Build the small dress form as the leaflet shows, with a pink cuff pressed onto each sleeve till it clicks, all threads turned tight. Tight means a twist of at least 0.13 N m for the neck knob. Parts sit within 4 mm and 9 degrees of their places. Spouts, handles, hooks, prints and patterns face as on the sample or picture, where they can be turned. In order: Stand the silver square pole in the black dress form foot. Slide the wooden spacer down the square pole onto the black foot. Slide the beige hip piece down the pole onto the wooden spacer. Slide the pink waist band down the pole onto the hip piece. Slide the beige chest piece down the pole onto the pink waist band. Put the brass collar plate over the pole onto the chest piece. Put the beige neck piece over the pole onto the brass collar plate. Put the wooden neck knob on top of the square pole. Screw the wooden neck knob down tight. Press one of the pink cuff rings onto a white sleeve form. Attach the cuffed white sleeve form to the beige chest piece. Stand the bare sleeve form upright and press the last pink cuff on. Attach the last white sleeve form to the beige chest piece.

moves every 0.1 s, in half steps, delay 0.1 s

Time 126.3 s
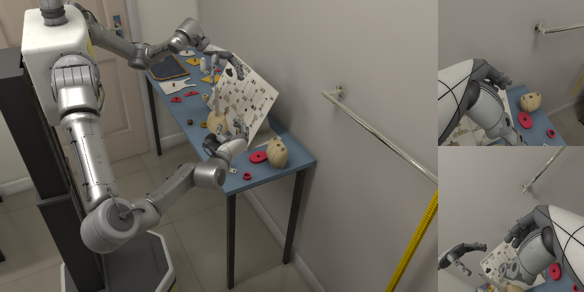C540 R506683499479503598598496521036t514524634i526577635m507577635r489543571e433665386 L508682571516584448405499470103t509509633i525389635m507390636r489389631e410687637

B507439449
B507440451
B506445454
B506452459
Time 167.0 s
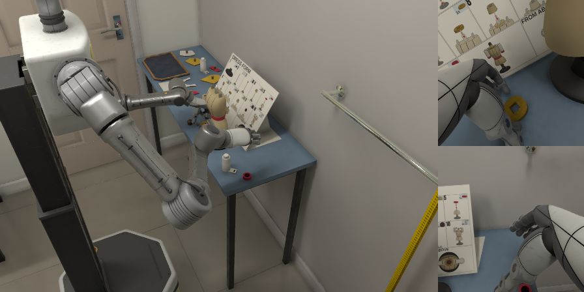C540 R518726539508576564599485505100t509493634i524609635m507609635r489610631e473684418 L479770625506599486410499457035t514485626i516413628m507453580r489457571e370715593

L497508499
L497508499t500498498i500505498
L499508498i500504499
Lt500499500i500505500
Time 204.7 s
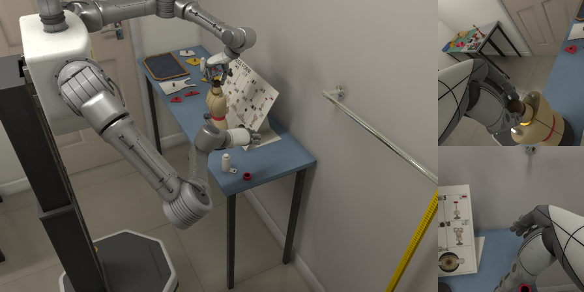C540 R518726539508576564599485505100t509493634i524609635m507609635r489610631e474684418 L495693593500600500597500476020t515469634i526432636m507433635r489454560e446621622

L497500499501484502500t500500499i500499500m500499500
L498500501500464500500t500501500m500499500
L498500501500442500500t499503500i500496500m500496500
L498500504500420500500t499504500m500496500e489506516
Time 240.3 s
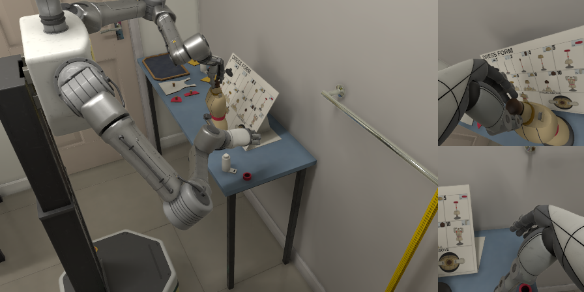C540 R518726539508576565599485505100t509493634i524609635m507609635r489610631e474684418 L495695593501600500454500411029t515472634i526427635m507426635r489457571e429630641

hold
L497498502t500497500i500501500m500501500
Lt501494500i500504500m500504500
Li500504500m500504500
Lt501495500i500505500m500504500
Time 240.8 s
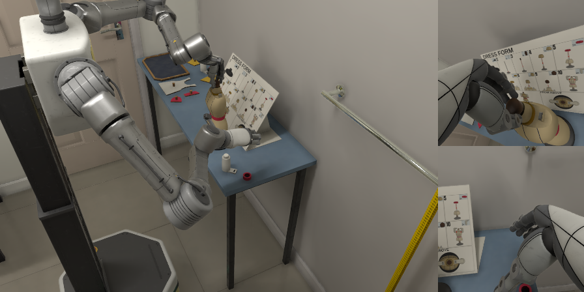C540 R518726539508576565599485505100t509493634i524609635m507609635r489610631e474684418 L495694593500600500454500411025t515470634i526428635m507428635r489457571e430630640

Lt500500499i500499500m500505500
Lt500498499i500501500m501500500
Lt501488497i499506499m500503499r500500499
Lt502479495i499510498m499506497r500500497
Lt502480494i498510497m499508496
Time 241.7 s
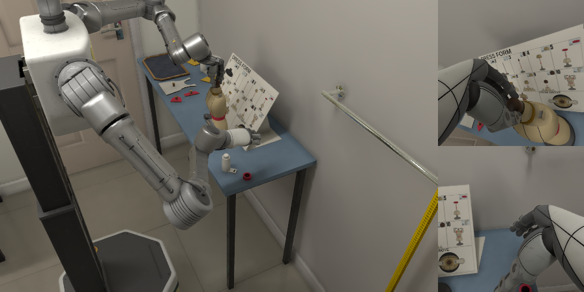C540 R518726539508576565599485505100t509493634i524609635m507609635r489610631e474684418 L494695593500600500449500414020t516466634i526430635m507432635r489457566e429630641

L497498502499572498500t502480494i498512497m500508497r500499497
L497498502499590498500t502478493i498513497m500509497r500499497
L497498502497600499500t502476492i498514496m500511496r500499497e426472551
L497498502498602501500t502474490i498515495r500499498
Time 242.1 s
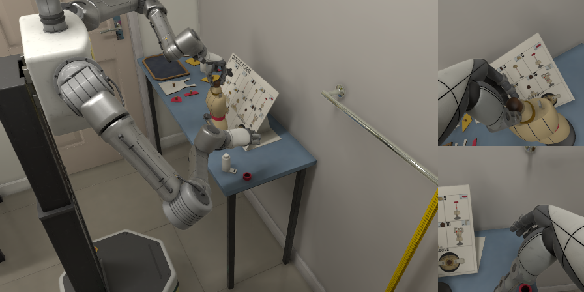C540 R518726539508576565599485505100t509493634i524609635m507609635r489610631e474684418 L494695593500600501412500453019t516466634i526430636m507432635r489456562e419626649

L498498504499602498500t502474490r500499499e440458536
L498498501497602499500t502474491r500498499
L498500501498600501500t502474491
L497500499497594499500t502474491
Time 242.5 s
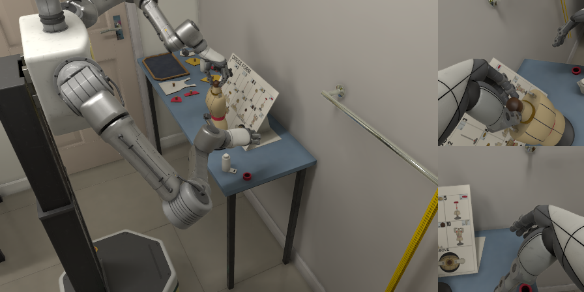C540 R518726539508576565599485505100t509493634i524609635m507609635r489610631e474684418 L494695593499600501403499525019t516466634i526430635m507432635r489454560e407617656

L500498500497576499500t502474491
L501498502497554499500t502474491
L502498503500542500500t502474491e544434460
L501498502500540500500t502474491e523492484
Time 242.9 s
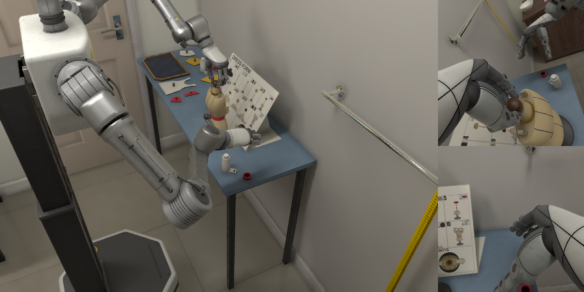C540 R518726539508576565599485505100t509493634i524609635m507609635r489610631e474684418 L495695594500600500427500569019t516466634i526430635m507432635r489453560e412599651

L496498498501544502500t502474491e505552509
L495500499501560502500t502474491
L496498500501580502500t502474491
L496498498499594503500t502474491
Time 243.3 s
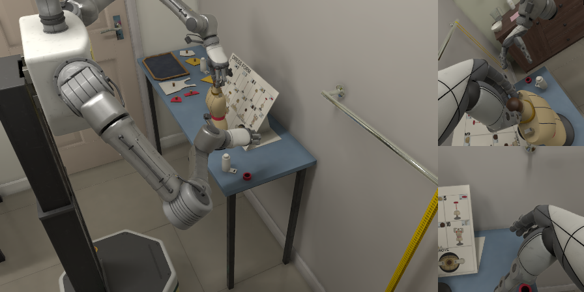C540 R517726539508576565599485505100t509493634i524609635m507609635r489610631e474684418 L495695594501600501459500591019t516466634i526430635m507432635r489453560e414605651

L498498497499600503500t502474491e564560459
L500498496498602501500t502474491
L500498496501600502500t502474491e580530436
L496498498503588501500t502474491
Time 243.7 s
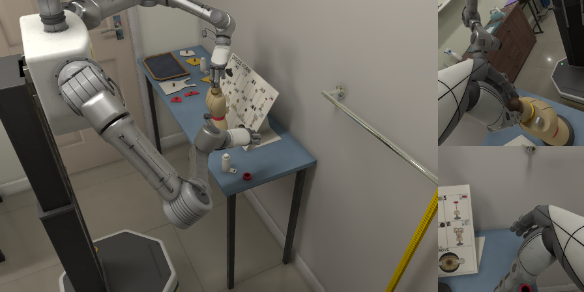C540 R518726539508576565599485505100t509493634i524609635m507609635r489610631e474684418 L495695593501600499529501596019t516466634i526430635m507432635r489453560e425618645

L497498499503570501500t502477492i498513496m499510496
L496498500503546501500t501489497i499506498m500504498
L497498502503526501500t500501500i500499500m501500500
L495498503503508501500m500499500
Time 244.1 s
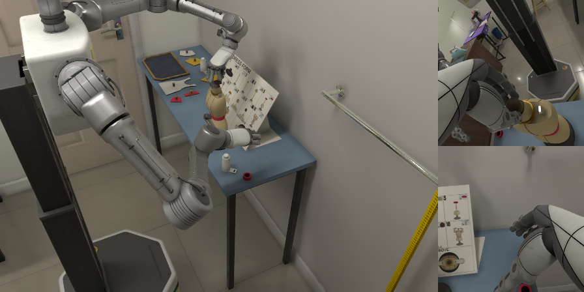C540 R518726539508576565599485505100t509493634i524609635m507609635r489610631e474684418 L495695593500600499567500574020t516467634i526429636m507432635r489453560e435621636

L497498502501496502500t500501500
L497498502501478502500i500499500m500499500e496496505
L497498502500458500500t500501500i500498500m500498500
L497498502502436499500t500503500i500496500m500496500
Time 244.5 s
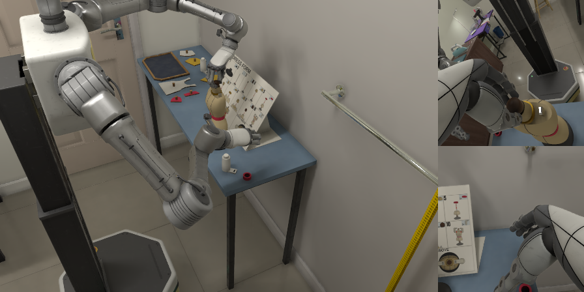C540 R518726539508576565599485505100t509493634i524609635m507609635r489610631e474684418 L495695593499600500560500580024t515469635i526428636m507430635r489453560e435620636

L495498503500416500500i500497500e446488551
L495498503499416498500i500499500m500499500r500501501
L494498501499430498500t500501500i499502500r500502505
L495498499499454498500r500503507e473484521
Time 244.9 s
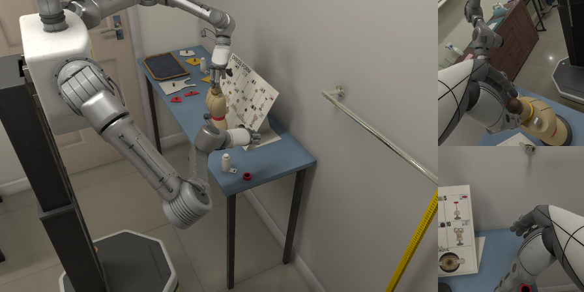C540 R517726539508576565599485505100t509493634i524609635m507609635r489610631e474683418 L495695594499600501510499600029t515472635i526425636m507427635r489454561e425617645

L497498499499476498500m500499500r500501506
L499498498499490498500r500501503
Lr500500502
Lr500501502
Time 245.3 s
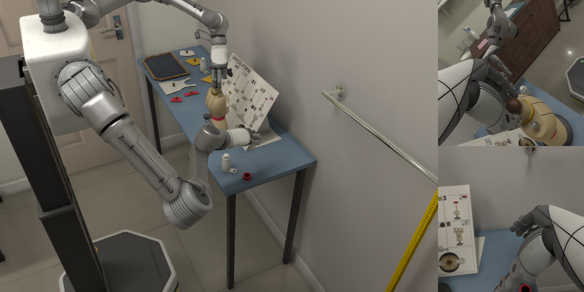C540 R518726539508576565599485505100t509493634i524609635m507609635r489610631e474684418 L495695594500600500493500600029t515472635i525427636m507427635r489456568e420614648

Lr500500503
L497498499
hold
L500498496
Lt501496500i500503500m500502500
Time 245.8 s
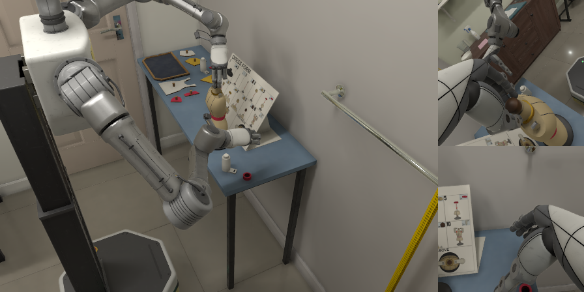C540 R518726539508576565599485505100t509493634i524609635m507609635r489610631e474684418 L495695594500600500493500600029t515472635i525427636m507426635r489456571e420614648

Lt501494500i500506500m500506500
Lt501494500i500506500m500505500
Lt500499500i500501500m500505500
Lt501495499i500504499m500501500
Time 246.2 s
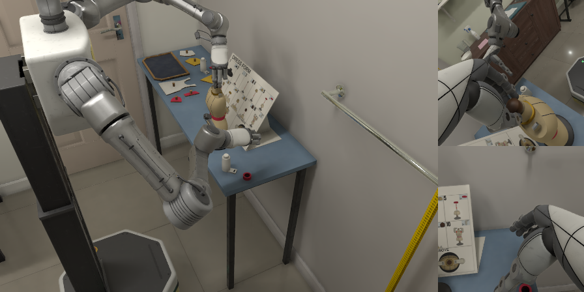C540 R518726539508576565599485505100t509493634i524609635m507609635r489610631e474684418 L495694593500600500493500600023t515469635i526430636m507431636r489456571e420614648

L497500499t502478493i498511496m499508496r500500498
Lt504464485i497518494m499515493r500500497
Lt505458480i497522492m499519491r500500497
Lt505460480i497522491r500500497
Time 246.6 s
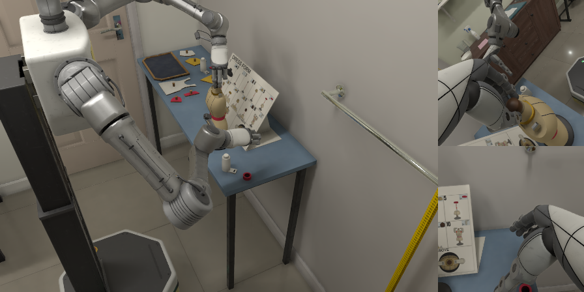C540 R518726539508576565599485505100t509493634i524609635m507609635r489610631e474684418 L495695593500600500493500600019t516466634i526431636m507432635r489456568e420614648

Lt505460481i496523491r500500497
L497498499500500500500t505461481r500500497
L497498499500504500500t504462482i496522492m499517492r500499497
L497498499500508500500t504464483i496521492m499516492r500499497
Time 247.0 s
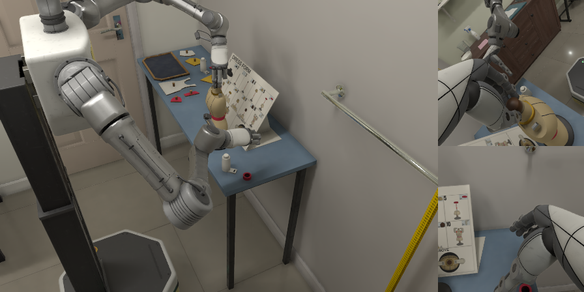C540 R518726539508576565599485505100t509493634i524609635m507609635r489610631e474684418 L495695593500600500493500600018t516466634i526431636m507432635r489456565e420614648

L497498499500514500500t504465485i496520493m499516493r500499497
L497498499500520500500t504466485m499515493
L499498498500522500500t503467486r500499498
L497498499502522499500t503468486i497520493
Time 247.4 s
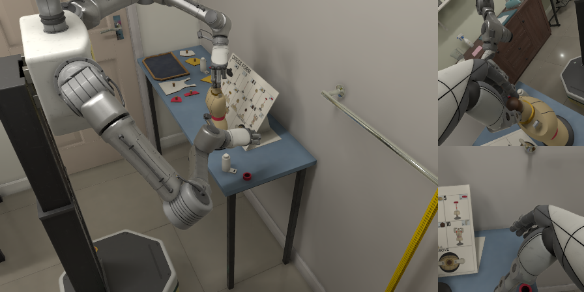C540 R518726539508576565599485505100t509493634i524609635m507609635r489610631e474684418 L495695593500600499507501600018t516466634i526430636m506432635r489455561e423617646

L497498499502522499500t503468487m500514494r500499499
L497498499500524500500t503468487
L497498499500524500500t503468487i496519493
L497498499501524502500t503469487e529502478
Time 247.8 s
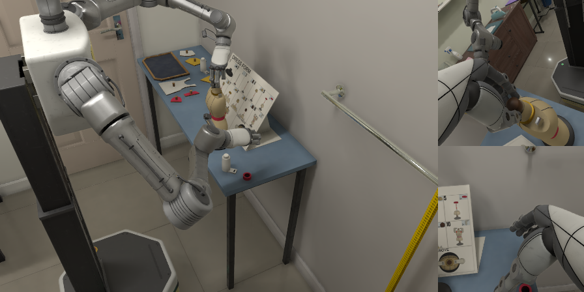C540 R518726539508576565599485505100t509493634i524609635m507609635r489610631e474684418 L495695593500600499521501598018t516466634i527431636m507432635r489454560e425618645

L497498499503532501500t503469487
L497498499502540499500t503468487
L496498498500540500500t503467486i497520493
L497498499500536500500t503467486
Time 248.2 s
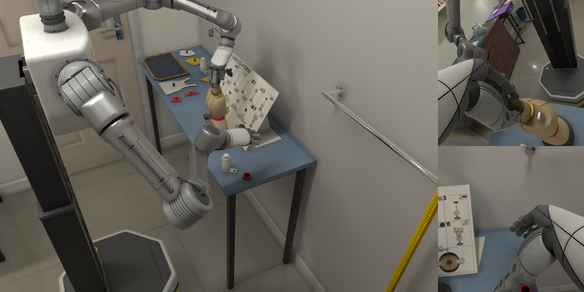C540 R518726539508576565599485505100t509493634i524609635m507609635r489610631e474684418 L495695593500600500544500590018t516466634i526430636m507432635r489454560e430619641

L497498499500534500500t503467486
L497498499502534499500t503467486
L497498499502534499500t503468486e528500472
L496498498500532500500t503468487
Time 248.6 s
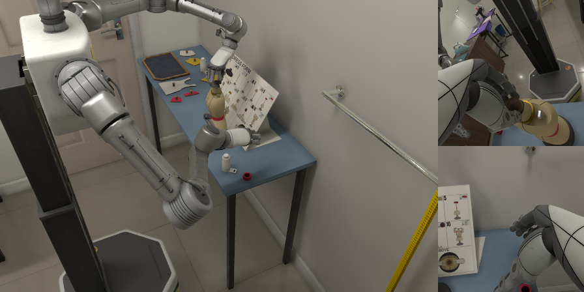C540 R518726539508576565599485505100t509493634i524609635m507609635r489610631e474684418 L495695593500600499564500577018t516466634i527431636m507432635r489454560e435621636

L497496499t503468487i496520493
L497496499502508499500t503468487
Lt503468487
Lt503468487
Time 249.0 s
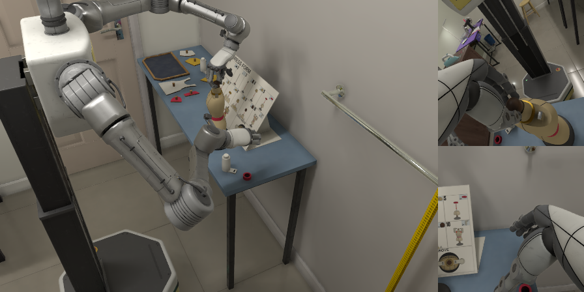C540 R518726539508576565599485505100t509493634i524609635m507609635r489610631e474684418 L495695593500600500573500569018t516466634i526431636m507432635r489454560e438621633

L498498501500500500500t503468487
Rt500499500i500501500m500501500r500501500 L498498501t503468487
R494494506503500501500t500498499i500502500m500502500r500502500 Lt503468487
R486488515505500501500 Lt502468487
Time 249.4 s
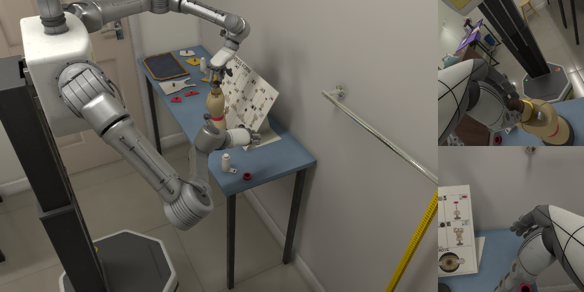C540 R518726539508576565599485505101t509492634i525610635m507609635r489610631e474684418 L495695593500600500573500569018t516466634i526431636m507432635r489454560e438621633

R472476531510500506500 Lt502468487
R459462548516500507500e499520529 Lt502468487
R449452563521500508500e498526540 Lt502468487
R446448569522500510500e495530547 Lt502468487
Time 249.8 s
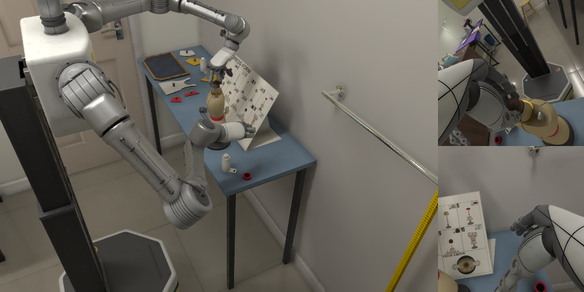C540 R511720546505570571599488504103t509491633i525611635m507611635r489612631e474687421 L495695593500600500572500569018t516466634i526431636m507432635r489454560e438621633

R442446571525500511500e491534552 Lt502468487
R442444571525500511500e487536557 Lt502468487
R444452570522500510500e486536562 Lt502468487
R452462568521500508500e487534564 Lt502468487
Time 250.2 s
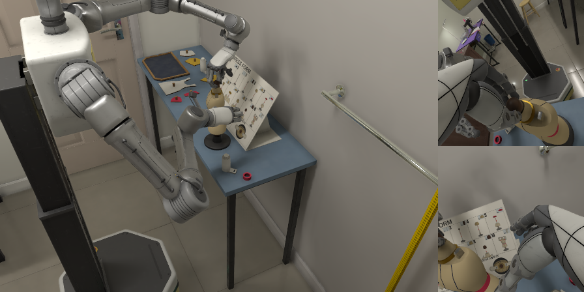C540 R499708562500557582600496502103t509491633i525611635m507611635r489612631e471695432 L495695593500600500572500569018t516466634i526431636m507432635r489454560e438621633

R467478557515498505500 Lt502468487
R484498540507498503500 Lt502468487
R495506519 Lt502468487
Lt502468487
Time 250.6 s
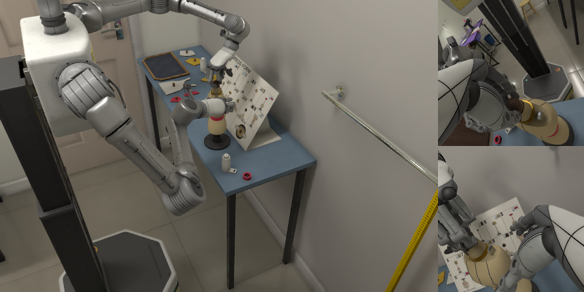C540 R493705573498550587600500503103t509491633i525611635m507611635r489612631e468700443 L495695593500600500572500569018t516466634i526431636m507432635r489454560e438621633

R499500498 Lt502468487
Lt502468487
Lt502468487
Lt502468487
Lt502468487
Lt502468487
Lt502468487
Lt502468487
Lt502468487
R499498498 Lt502468487
R498500501e495492503 Lt501468487
R498504508e493494511 Lt501468487i496521492
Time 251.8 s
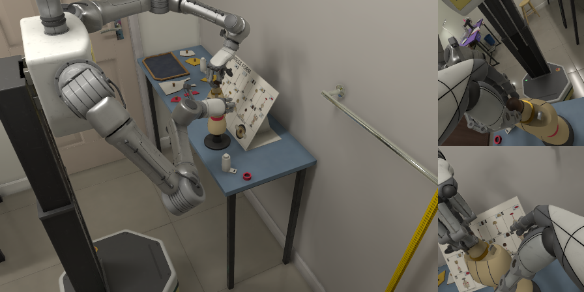C540 R494705573497550587600500503103t509491633i525611635m507611635r489612631e468700443 L495695593500600500572500569018t516466634i526431636m507432635r489454560e438621633

R498510520500502500500e494500522 Lt501468487
R495520535e497510539 Lt501468487
R497524546 Lt501468486
R497528553 Lt501467486
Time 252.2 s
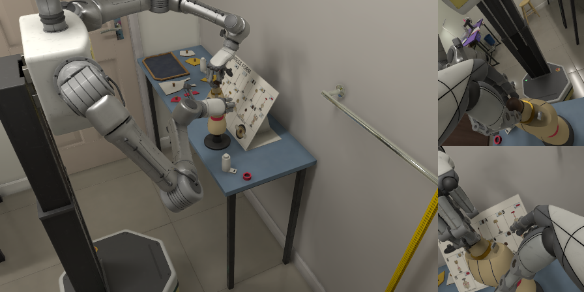C540 R494708577498550587600500502103t509491633i525611635m507611635r489612631e467701447 L495695593500600500572500569018t516466634i526431636m507432635r489454560e438620633

R497526550t500501501i500499500m499498500r500498500 Lt501467486
R497522541499500498500t501504501i500496500m499495500r500495500 Lt501467486
R497518530i500496500m500496500e501500532 Lt501467486i497522492
R498512520 Lt501467486
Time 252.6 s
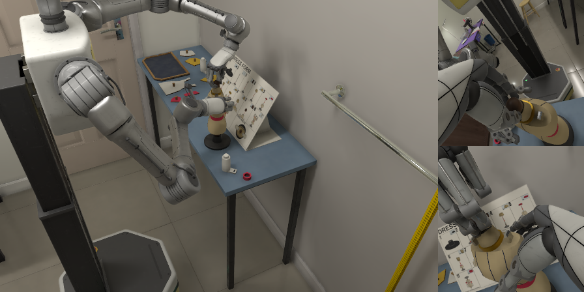C540 R493714588498550587600500502100t509492634i524609636m506609635r489609631e464704457 L495695593500600500573500569018t516466634i526431636m506432635r489454560e438620633

R498508513t500501500 Lt501467486
R499502505 Lt501467486
Rt499497499i500499500m500499500 Lt501467486
Rt499506501i500493501m500495500r500495500 Lt501468486
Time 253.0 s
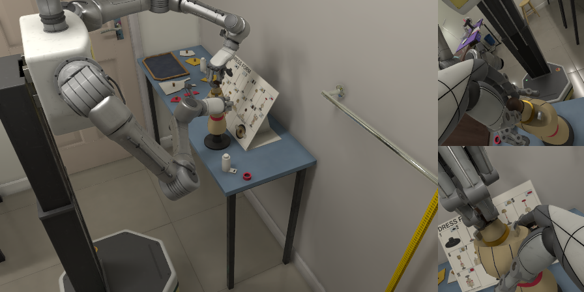C540 R493716591498550587600499502094t510496635i524607635m507607635r489607631e464704461 L495695593500600500572500569018t516466634i527431636m507432635r489454560e438620633

Rt500501500i500498500m500498500r500498500 Lt501468486i495521492
Rt501503500i500497500m500496500r500496500 Lt501468487
Ri500498499m500495500r500495500 Lt501467486
Rt500502499i500496500 Lt501467486
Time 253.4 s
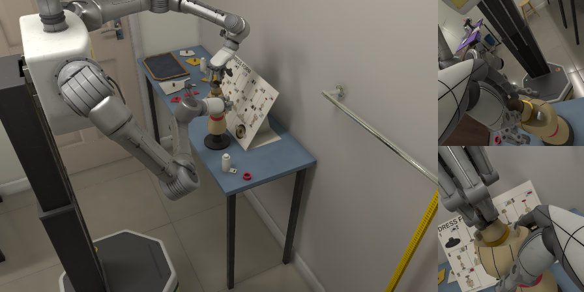C540 R493716591498550587600499502088t510498634i524602636m507602635r489603631e464704461 L495695593500600500572500569018t516466634i525430636m506432635r489454560e438620633

Rt500503500i501496500m500495500r500495500 Lt501467486
Rt501503500i501495500m500495500r500495500 Lt501467486
Rt501504500i500496500m500495500r500495500 Lt501467486
Ri500495500m500499500r500495500 Lt501467486
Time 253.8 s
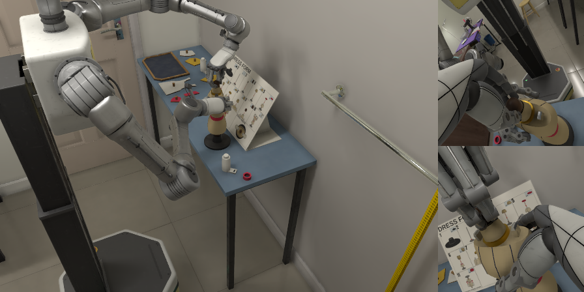C540 R493716591498550587600499502080t510500634i525597636m507597635r489596631e464704461 L495695593500600500573500569018t516466634i525430636m506432635r489454560e438620633

Rt501504500i500495500m500501500r500495500 Lt501467486
R497498499i500498500m500499500r500499500 Lt500467486
Rt500515500i499493500m500495499r500498500 Lt500467486
Rt501526499i499487500m500492499r500497500 Lt500467486
Rt501530498i499484499m500491499r500496500 Lt500467486
Rt502531497i499482499m500489499r500495500 Lt500467486
Rt501531497 Lt500467486
Rt501531497 Lt500467486
Rt501531497 Lt500467486
Rt501531497 Lt500467486
Rt501531497 Lt500467486
R499498498500496500500t501531497 Lt499467486
R499498498500488500500t501531497 Lt499467486
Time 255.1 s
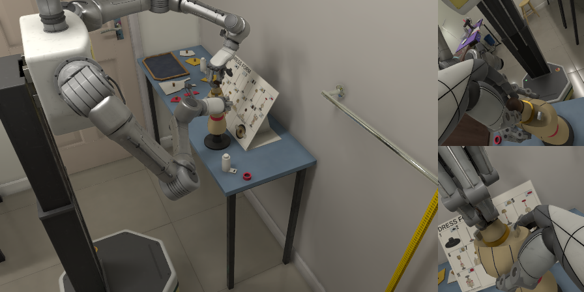C540 R493716591498550587600500502073t511505634i525594635m507595635r489593631e464704461 L495695593500600500573500569018t516466634i525430636m506432635r489454560e438620633

R502498499500484500500t501531497 Lt499467486
R502498499500484500500t501531497 Lt499467486
R501498497500482500500t501531497 Lt499467486
R499498498500482500500t501531497 Lt499467486
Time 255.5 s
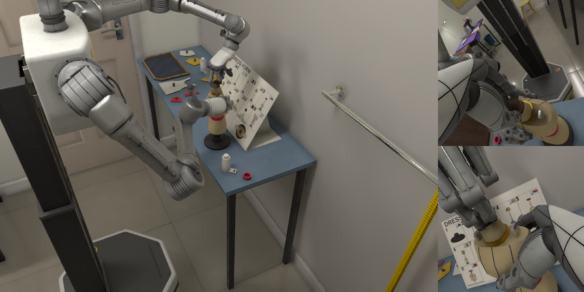C540 R494716591490550586599500512073t511505634i525594635m507595635r489593631e468701458 L495695593500600500573500569018t516466634i525430636m506433635r489454560e438620633

R499498498500484500500t501531497 Lt499467486
R499498498500484500500t501531497 Lt499467486
R499498498500488500500t501530497 Lt499467486
R499498498t501530497 Lt498467486
